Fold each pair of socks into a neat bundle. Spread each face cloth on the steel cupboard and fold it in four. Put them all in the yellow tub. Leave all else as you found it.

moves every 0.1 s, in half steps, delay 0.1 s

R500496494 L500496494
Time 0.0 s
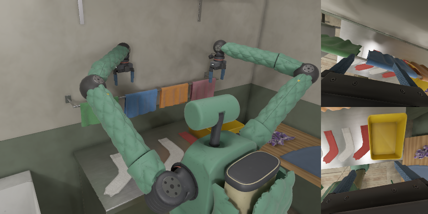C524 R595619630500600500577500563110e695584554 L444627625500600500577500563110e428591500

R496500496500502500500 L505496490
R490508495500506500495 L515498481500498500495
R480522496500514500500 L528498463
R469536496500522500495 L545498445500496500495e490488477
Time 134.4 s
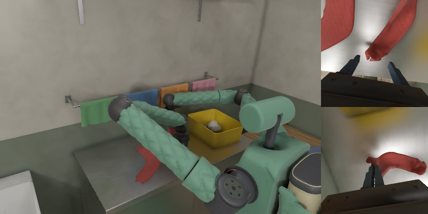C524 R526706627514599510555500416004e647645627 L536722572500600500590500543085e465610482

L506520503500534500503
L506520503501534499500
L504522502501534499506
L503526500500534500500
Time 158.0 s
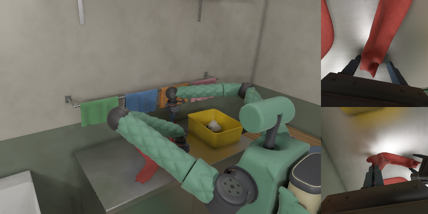C524 R526696626506600504554500416004e652632625 L536739570500600500597500526066e462622487

L503502497
L503502497500500500488
L503500497
L503500497501500499488
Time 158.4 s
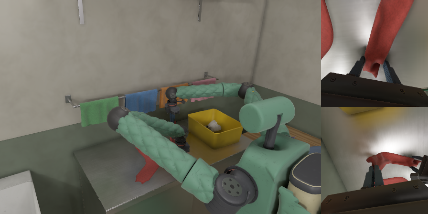C524 R526696626506600504554500416004e652632625 L537739571500600500597500526051e462622487

hold
hold
hold
hold
L503500497
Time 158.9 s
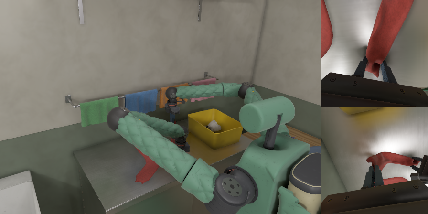C524 R526695626506600504554500416004e652632625 L537739571500600501597499526039e462623487

hold
hold
L500500497
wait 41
L501500499500500500490
L501500499500500500490
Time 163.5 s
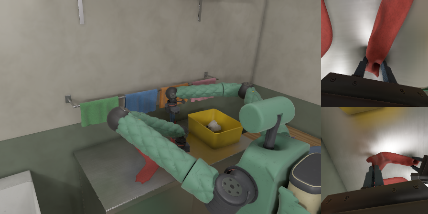C524 R526695626506600504554500416004e652632625 L537739571500600501597499526039e462623487

L503500497500500500495
hold
hold
hold
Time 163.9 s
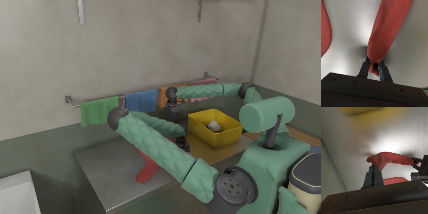C524 R526696626506600504554500416004e652632625 L537739571500600501597499526026e462623487

L500500497500500500490
L501500499500500500490
L501500499500500500497
hold
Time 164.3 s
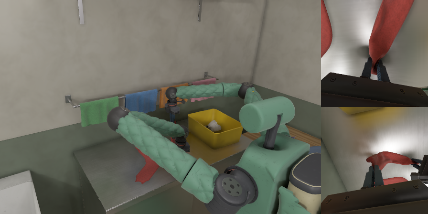C524 R526695626506600504554500416004e652632625 L537739571500600500597499525016e462623487

hold
hold
L502502496500500500494
L502502496500500500494
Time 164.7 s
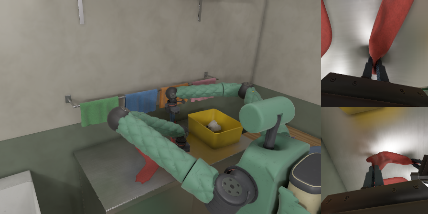C524 R526695626506600504554500416004e652632625 L537739571500600500597499525005e462623487

hold
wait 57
R500500494 L502500496
R503500492 L506500492
R507502490 L508500488
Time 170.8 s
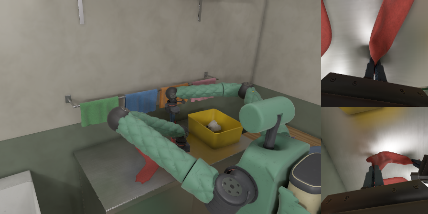C524 R526696626506600504554500416004e652632625 L538739570500600500597499525006e462623487

R509500489 L508500488
R509500489 L508502488
R507500490 L506502486
R506502489 L506502486
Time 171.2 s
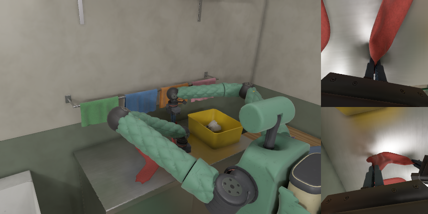C524 R528696625506600504554500416004e654632625 L539739568500600500597500525006e462622487

R506502489 L509500486
R508500488 L509500486e498520510
R509500489 L511500485
R509500489 L509500483
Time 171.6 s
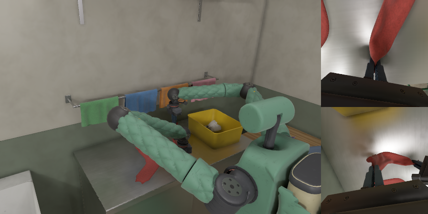C524 R529696623506600504554500416004e655633625 L540739567500600501597500525005e462622487

R506500489 L509500483
R506500489 L509500483
R508500488 L511500482
R508500488 L513500482
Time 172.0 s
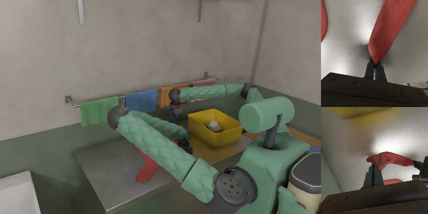C524 R531697621506600504554500416004e657633625 L541739564500600501597500526006e463621486

R509500489 L513500482
R507500490 L513500482
R506500489 L511500482499500499500
R506500489 L511500482
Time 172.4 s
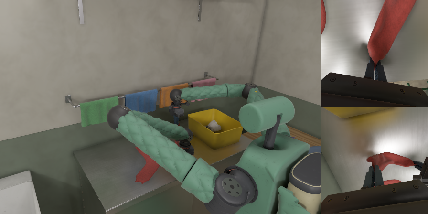C524 R533697620506600504554500416004e658633625 L543739562500600501597500526006e463620486

R508500488 L511500482
R508500488 L513500482
R506502489 L513500482
R507502490 L512500481
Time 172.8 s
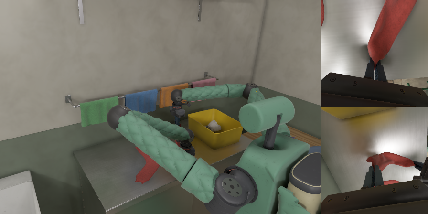C524 R535697618506600504554500416004e660633626 L544739560500600501597500526006e463620486

R509500489e476512503 L511500482e497520508
R508500488 L511500482
R506500489 L512500481
R506502489 L512500481
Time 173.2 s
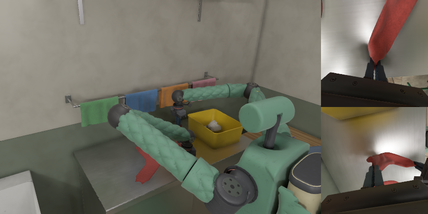C524 R536697617506600504554500416004e661632625 L545739558500600501597500526006e463619486

R507500490 L511500482
R509500489 L511500482
R509500489 L511500482
R508500488 L512500481
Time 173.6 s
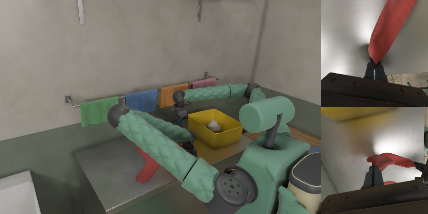C524 R538698615506600504554500416004e662633625 L547739556500600501597500526005e463619486

R506502489 L512500481
R506502489 L511500482
R508502488 L511500482
R508500488 L512500481
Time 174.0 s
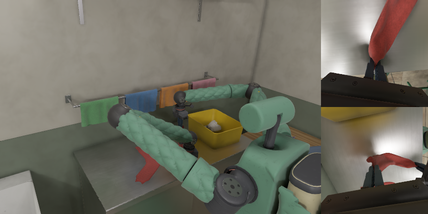C524 R539698614506600504554500416004e664633626 L548739554500600501597500526005e463619486

R506500489 L512502481
R506500489 L512502481
R506500492
hold
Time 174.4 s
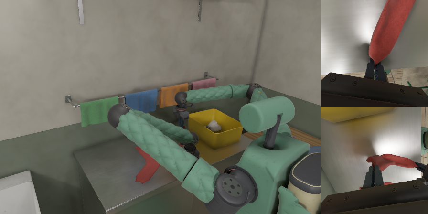C524 R541698612506600504554500416004e665633626 L550739552500600501597500526005e463618486

hold
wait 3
R502500493 L508500488
R505500490 L511500485
R506500489 L512502481
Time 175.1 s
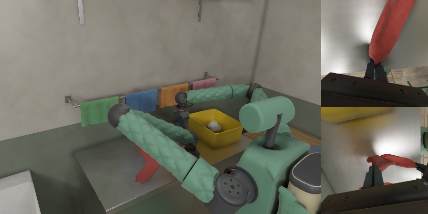C524 R541698612506600504554500416004e665633626 L550739552500600501597500526005e463618486

R507500490 L512502481
R507500490 L512500481
R507500490 L511500482
R506500489 L511502482e498518507
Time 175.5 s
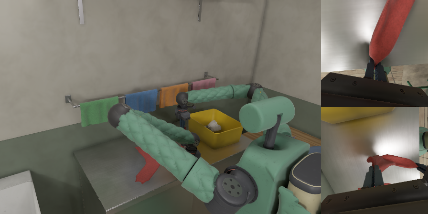C524 R543698611506600504554500416004e667634626 L551739549500600501597500526006e463618486

R506500489e479510503 L511502482e497518506
R508500488 L512500481e494522505
R506498489 L512500481e491526505
R506498489 L511500482e491526505
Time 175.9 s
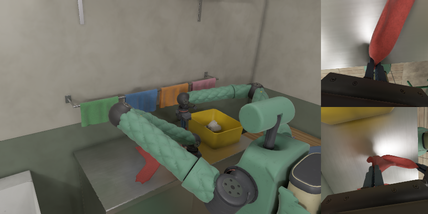C524 R545699609506600504554500416004e668633625 L553739547500600501597500526006e464617486

R507500490 L511500482
R507500490 L511500482
R506500489 L512500481
R506500489 L512500481
